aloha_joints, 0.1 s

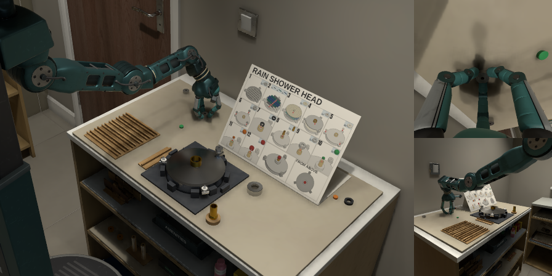R joints 11 58 36 -34 -72 -119, 667 -175 28, 0 0 -100, -38 93 0, 19, tips 0 -18 152, 14 8 152, -17 10 152. Torso joints 597. Base. Camera -702 -1066 1171, 67 43 -61, 56 -83 3
[0.194, 1.005, 0.627, -0.600, -1.258, -2.073, 0.13, 0.000, -0.018, 0.152, 0.014, 0.008, 0.152, -0.017, 0.010, 0.152, 0.597, 0.000, 0.000, 0.000]

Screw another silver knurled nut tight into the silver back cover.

[0.194, 1.005, 0.627, -0.600, -1.258, -2.073, 0.03, 0.000, -0.007, 0.147, 0.000, 0.000, 0.144, -0.002, 0.002, 0.145, 0.597, 0.000, 0.000, 0.000]
